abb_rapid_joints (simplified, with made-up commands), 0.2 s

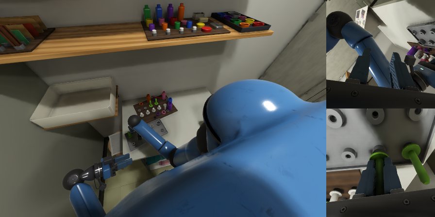R joints -14 6 101 -4 -93 18, 513 -123 867, 25 -2 -97, 7 100 0, 16. L joints 0 -12 123 73 -107 -41, 311 10 1021, -17 -92 -36, 87 3 -50, 36. Torso joints 719. Base. Head -38 52. Camera 89 -46 1638, 48 -38 -79, -62 -78 0
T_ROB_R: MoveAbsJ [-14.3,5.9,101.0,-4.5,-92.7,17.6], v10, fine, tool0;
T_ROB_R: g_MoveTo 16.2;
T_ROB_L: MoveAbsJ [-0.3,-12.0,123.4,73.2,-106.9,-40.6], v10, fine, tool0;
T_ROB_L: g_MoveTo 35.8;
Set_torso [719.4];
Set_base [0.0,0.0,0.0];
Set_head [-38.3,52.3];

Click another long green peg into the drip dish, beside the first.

T_ROB_R: MoveAbsJ [-14.1,6.2,99.1,-4.4,-91.3,17.5], v50, fine, tool0;
T_ROB_R: g_MoveTo 0.2;
